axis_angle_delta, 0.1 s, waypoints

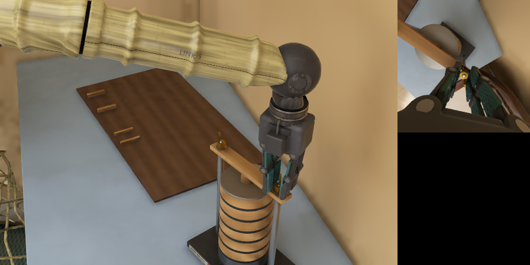R 886 -537 295, 0 1 -100, 81 -59 -1, 21. Base. Camera 693 -1276 942, 5 81 -58, 100 -6 0

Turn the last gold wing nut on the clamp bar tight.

position: 0.1 0.1 0.1; rotation: -0.02 0.02 -1.00 15.4; gripper: 2.0
base: 0.0 0.0 0.0
